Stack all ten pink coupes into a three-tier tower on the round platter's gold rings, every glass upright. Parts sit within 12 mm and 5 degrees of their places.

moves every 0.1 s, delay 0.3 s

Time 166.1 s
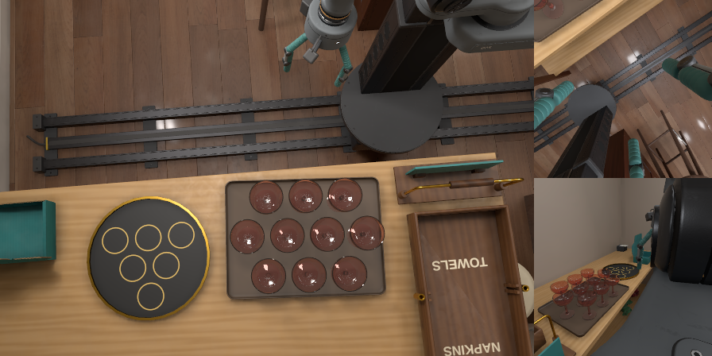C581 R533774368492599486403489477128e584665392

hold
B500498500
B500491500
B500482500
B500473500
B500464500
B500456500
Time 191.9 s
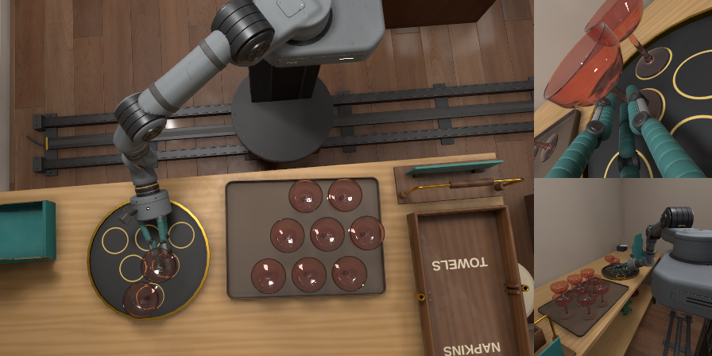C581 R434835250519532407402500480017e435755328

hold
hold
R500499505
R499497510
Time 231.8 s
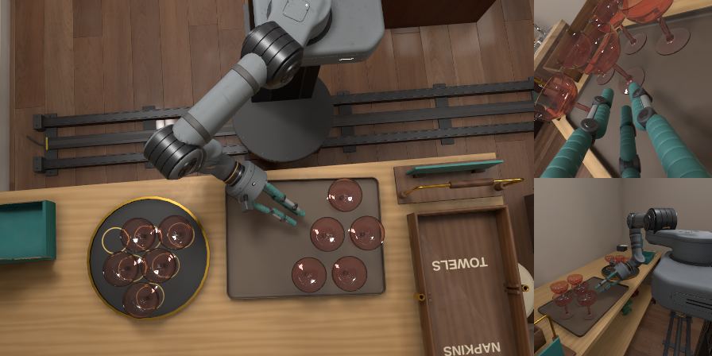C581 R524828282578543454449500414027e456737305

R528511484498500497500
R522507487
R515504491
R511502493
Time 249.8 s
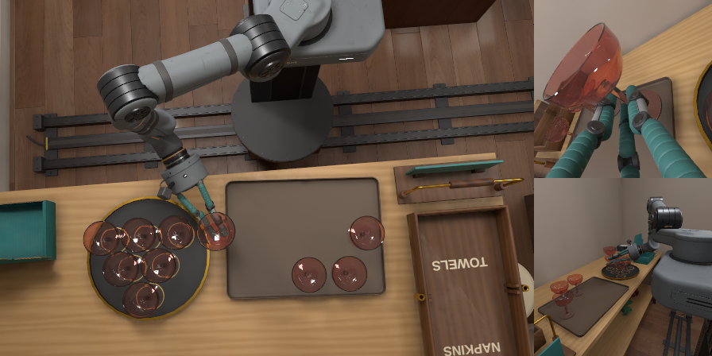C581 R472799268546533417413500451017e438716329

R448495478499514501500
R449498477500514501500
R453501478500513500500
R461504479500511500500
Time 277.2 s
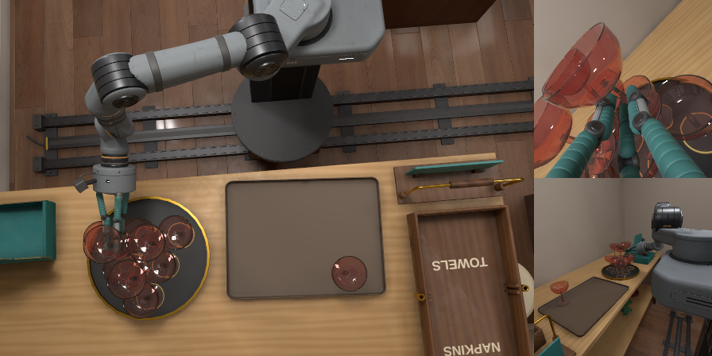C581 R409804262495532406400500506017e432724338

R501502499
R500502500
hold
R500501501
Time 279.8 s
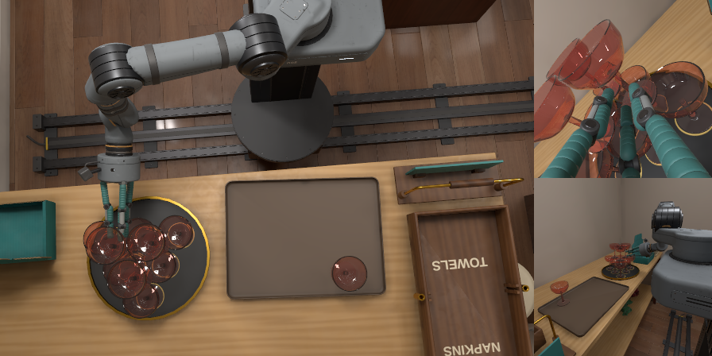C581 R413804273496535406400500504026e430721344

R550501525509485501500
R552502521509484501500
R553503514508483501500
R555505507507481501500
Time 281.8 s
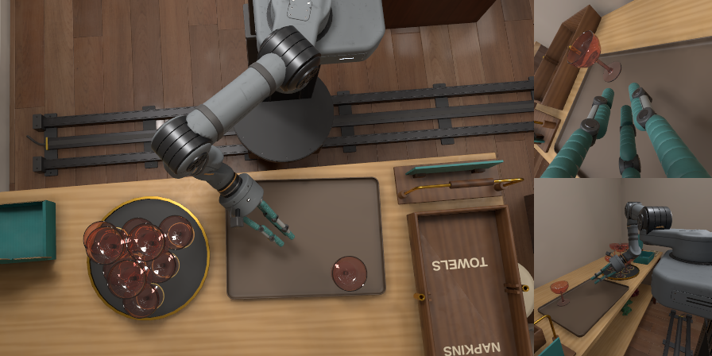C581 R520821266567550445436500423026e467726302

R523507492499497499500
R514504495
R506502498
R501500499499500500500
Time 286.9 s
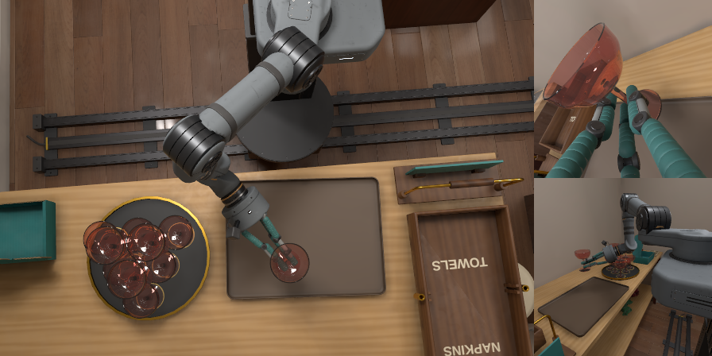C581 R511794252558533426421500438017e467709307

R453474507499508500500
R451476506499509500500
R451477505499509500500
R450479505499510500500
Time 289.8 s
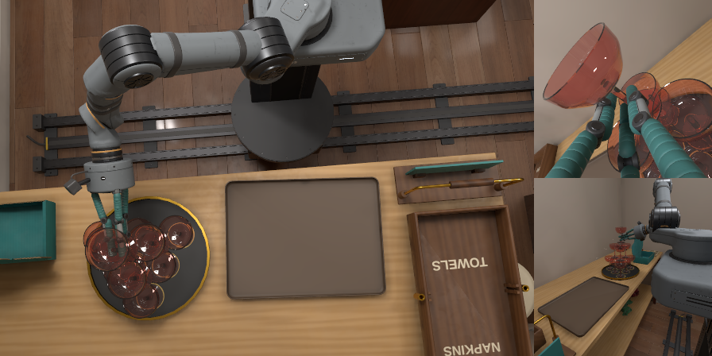C581 R421772258507533406400500492017e445697338

R500503498
R500503498
R500504498
R500504498
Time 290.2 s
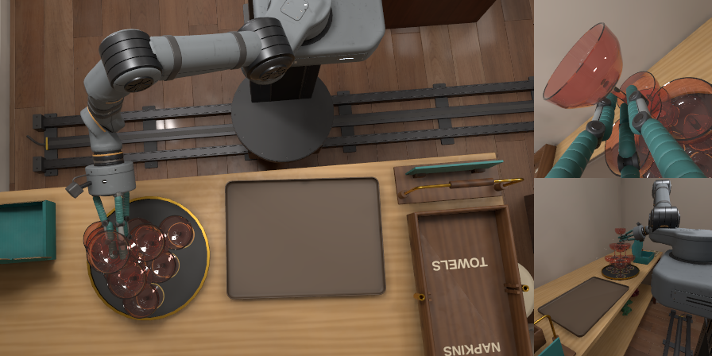C581 R422774257508533406400500492016e444699337

R500503499
R500502500
R500502500
R500502500
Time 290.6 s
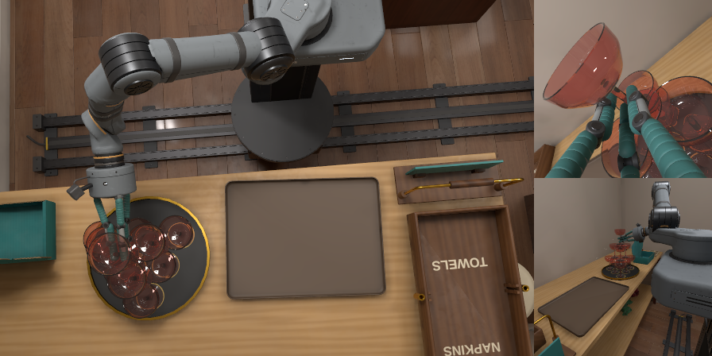C581 R422776256508533406400500492016e444700336

hold
R501501500499500499500
hold
R500500500500500500500
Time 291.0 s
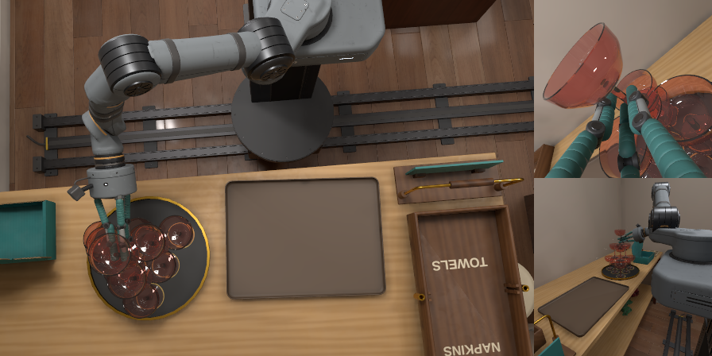C581 R421776256507533406400500492016e443701336

R500500500
hold
hold
hold
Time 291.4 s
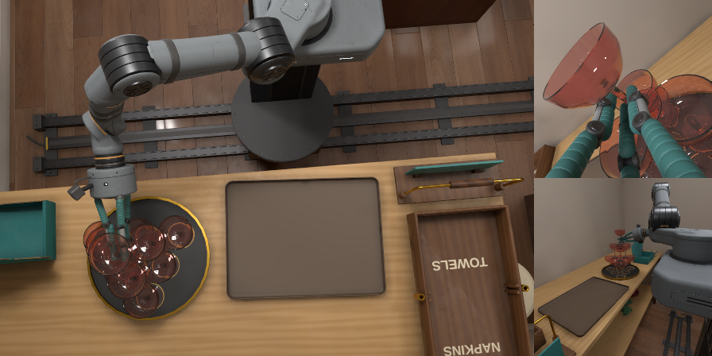C581 R422776256508532406400500492016e443701336

hold
R500500500500500500510
hold
hold
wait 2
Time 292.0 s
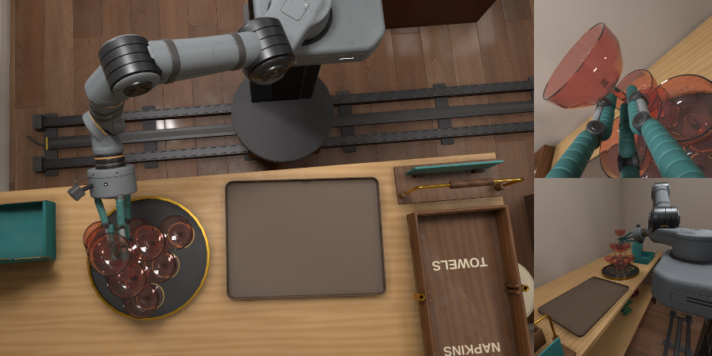C581 R422776256508532406400500492020e443701336

hold
R501499505
R501498511
R499495519
R497493526
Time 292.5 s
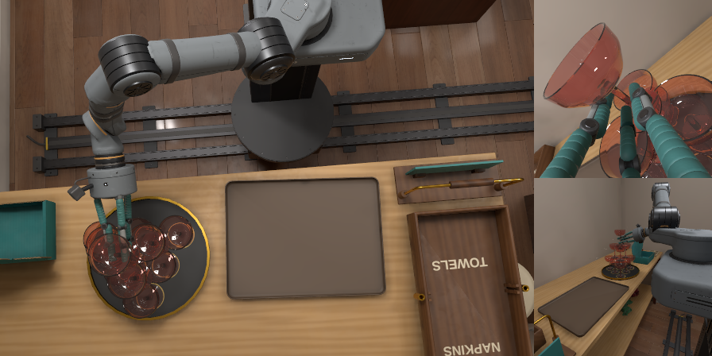C581 R422776257508532406400500492027e443701336

R496491535503499500500
R496488542506499500500
R496485545508499501500
R496483545510499501540
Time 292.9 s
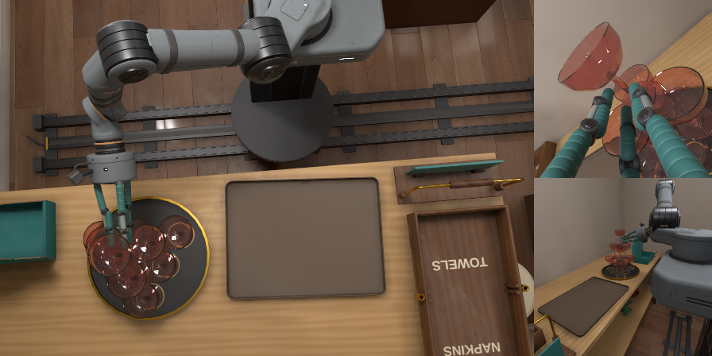C581 R421774268507534406400500492027e442696344

R497482538511499501540
R497484530510500500540
R498488520507500500540
R499493512505499500540
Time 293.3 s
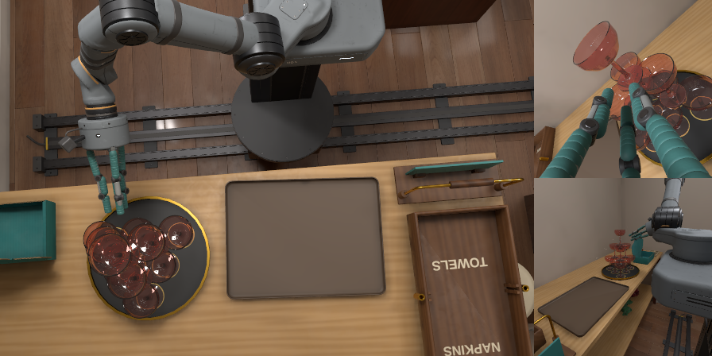C581 R420766286507546412400500492031e448683355

R499497506503499500533
hold
hold
hold
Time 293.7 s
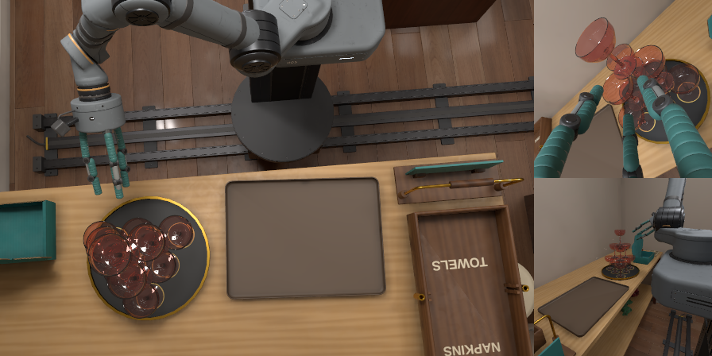C581 R419763292507553416400500492061e452679358

hold
hold
hold
hold
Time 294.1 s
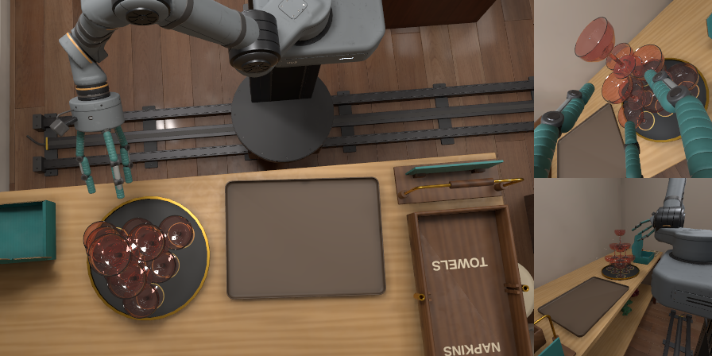C581 R419763293507553416400500492080e452678358

hold
hold
hold
hold
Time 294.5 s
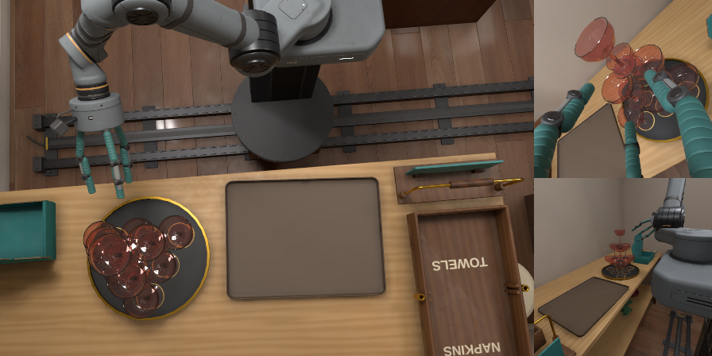C581 R419763293507553416400500492080e452678358

hold
hold
hold
hold
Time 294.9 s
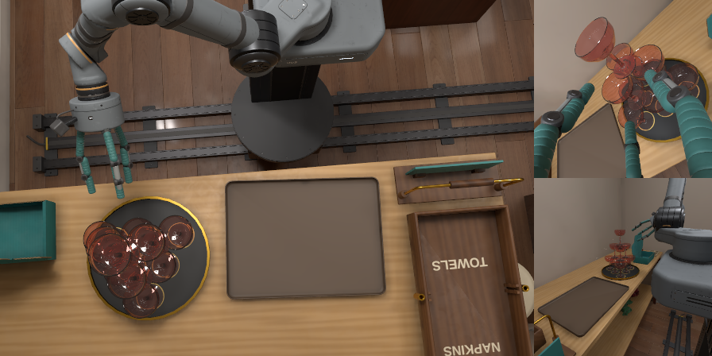C581 R419763293507553416400500492080e452678358

done
